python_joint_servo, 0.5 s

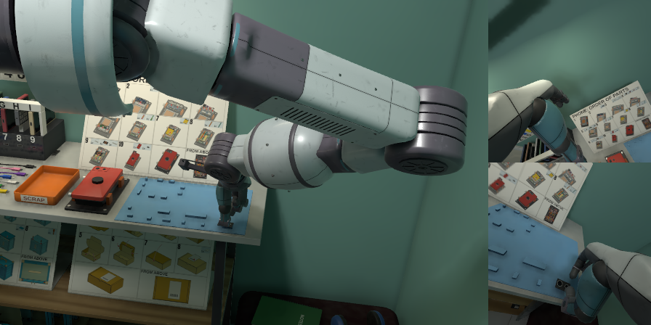R joints 41 72 -70 121 13 -62 89, 497 -368 25, 0 -1 -100, 95 -30 0, 9, tips 24 37 133, 26 79 135, 9 54 93. L joints 88 23 -55 101 47 -105 58, 726 -4 509, 0 0 -100, -100 0 0, 119, tips 22 14 152, 30 -130 154, 6 -130 154. Torso joints 552. Camera -634 -375 707, 91 -1 -42, 2 -100 7
right.servo_j([0.708, 1.258, -1.225, 2.120, 0.229, -1.074, 1.556])
right.gripper.move(0.009)
right.move_thumb(0.024, 0.037, 0.133)
right.move_index(0.026, 0.079, 0.135)
right.move_middle(0.009, 0.054, 0.093)
left.servo_j([1.543, 0.400, -0.965, 1.762, 0.824, -1.832, 1.012])
left.gripper.move(0.119)
left.move_thumb(0.022, 0.014, 0.152)
left.move_index(0.030, -0.130, 0.154)
left.move_middle(0.006, -0.130, 0.154)
torso.move(0.552)

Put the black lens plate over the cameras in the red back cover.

right.servo_j([0.694, 1.233, -1.228, 2.091, 0.214, -1.060, 1.563])
